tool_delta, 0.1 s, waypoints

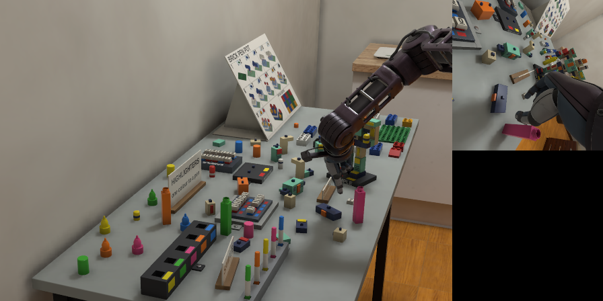R 275 654 1534, 26 97 0, -3 1 100, 17, tips 13 19 104, 13 61 106, 5 36 62, -8 33 56, -18 33 50. Base. Camera 1519, 0 35 94, 100 -1 0

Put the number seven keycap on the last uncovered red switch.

R486525512505499518501t500500500i500500500m500500499r500500500l500500500 B500500500
